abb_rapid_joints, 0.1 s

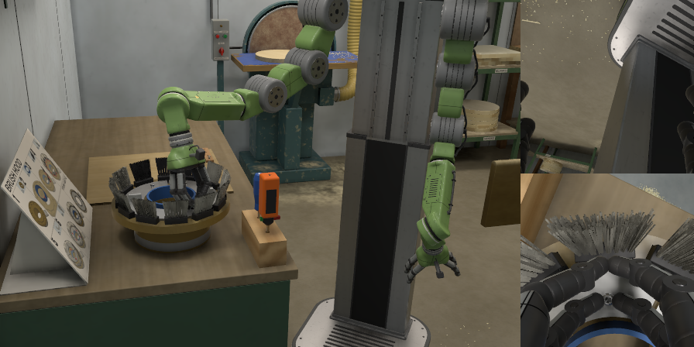R joints 24 21 36 43 158 122 141, 598 -333 974, 14 31 -94, 91 -41 0, 0, tips 18 -5 146, 18 8 146, -18 11 147, -18 -11 147. L joints 7 -23 14 57 148 95 -98, 88 215 643, -53 0 -85, 36 -90 -23, 126, tips 18 74 147, 18 -74 147, -18 -74 147, -18 74 147. Torso joints 829. Base. Camera 1703 363 1577, -84 -39 -37, -43 90 2
T_ROB_R: MoveAbsJ [23.9,20.5,36.4,42.5,157.9,122.2,141.3], vmax, fine, tool0;
T_ROB_R: g_MoveTo 0.0;
T_ROB_R: Set_thumb [18.1,-5.2,146.4];
T_ROB_R: Set_index [18.4,7.6,146.1];
T_ROB_R: Set_middle [-18.4,11.5,147.0];
T_ROB_R: Set_ring [-18.4,-10.8,147.0];
T_ROB_L: MoveAbsJ [6.9,-23.2,13.6,57.0,147.6,94.8,-98.1], vmax, fine, tool0;
T_ROB_L: g_MoveTo 126.1;
T_ROB_L: Set_thumb [18.4,74.0,146.6];
T_ROB_L: Set_index [18.4,-74.1,146.5];
T_ROB_L: Set_middle [-18.4,-74.1,146.5];
T_ROB_L: Set_ring [-18.4,74.1,146.5];
Set_torso [829.4];
Set_base [0.0,0.0,0.0];

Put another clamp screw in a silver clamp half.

T_ROB_R: MoveAbsJ [23.9,20.6,36.1,42.4,158.1,122.0,141.4], vmax, fine, tool0;
T_ROB_R: Set_thumb [18.1,-10.4,146.4];
T_ROB_R: Set_index [18.4,10.5,146.0];
T_ROB_R: Set_middle [-18.4,10.5,146.0];
T_ROB_R: Set_ring [-18.4,-9.8,146.0];
T_ROB_L: MoveAbsJ [6.8,-23.2,13.6,57.0,147.6,94.9,-98.1], vmax, fine, tool0;
